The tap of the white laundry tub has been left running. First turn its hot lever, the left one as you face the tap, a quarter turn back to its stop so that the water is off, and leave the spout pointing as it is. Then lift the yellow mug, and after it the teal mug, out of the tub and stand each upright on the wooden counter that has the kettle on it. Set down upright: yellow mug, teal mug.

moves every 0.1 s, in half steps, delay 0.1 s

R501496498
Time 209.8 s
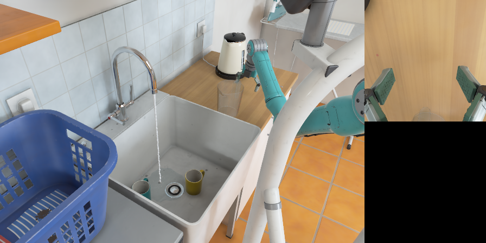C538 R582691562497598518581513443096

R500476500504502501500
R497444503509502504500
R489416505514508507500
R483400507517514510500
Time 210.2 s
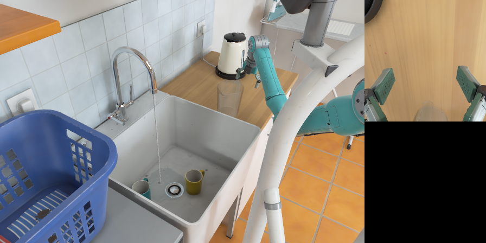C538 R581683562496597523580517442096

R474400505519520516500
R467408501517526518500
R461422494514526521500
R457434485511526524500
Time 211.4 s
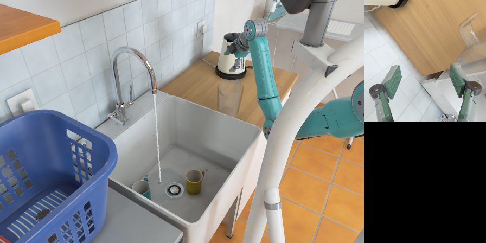C538 R552649544470582548517554418077

R444508409491518527500
R445508405490516525495
R445506405490516525500
R445504405492514523495
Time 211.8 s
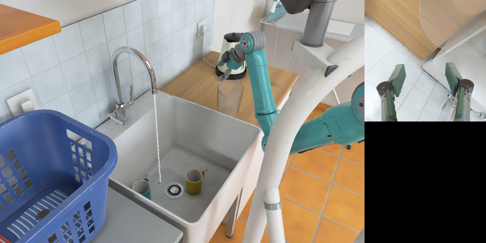C538 R540651524460578548494550414066

R445498405493512521500
R445494405493512519495
R447492404492512517500
R449488404494510516496
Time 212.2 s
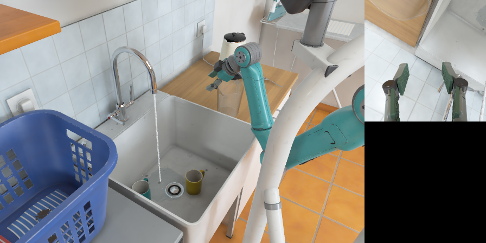C538 R527651503454574549478544413055

R450484406496510516500
R452482405496510516495
R451482403493510514500
R451482403493510514500
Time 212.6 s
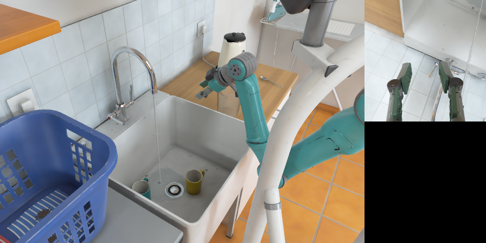C538 R517647482449570550465537414046

R448484406495510514500
R444486409495510512500
R434494418492512508500
R422502432489514507500
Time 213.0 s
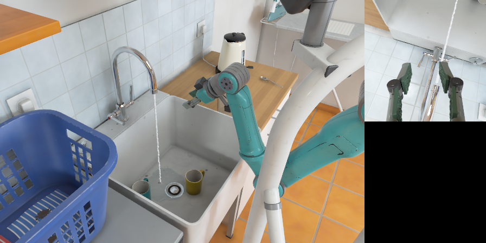C538 R504645462448567552455530416046

R410512452489512505500
R403520472490512501500
R400528492489510497500
R402532506488510495500
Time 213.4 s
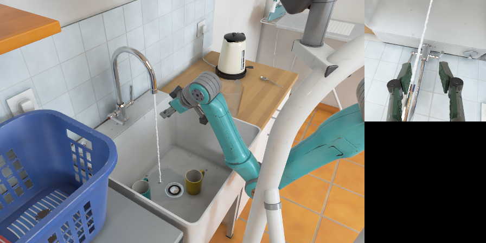C538 R484649453452571552446522419046

R406536519488510493500
R406536528488508493500
R410538537488508493500
R415538546488508493500
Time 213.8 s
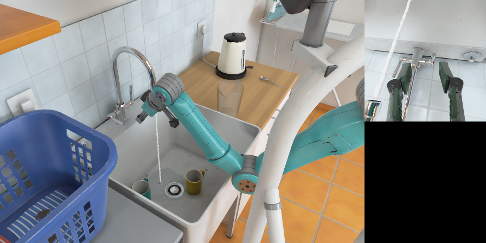C538 R462657457460578548441518422046

R428532548490506494500
R442522545493504496500
R463512533
R488502516
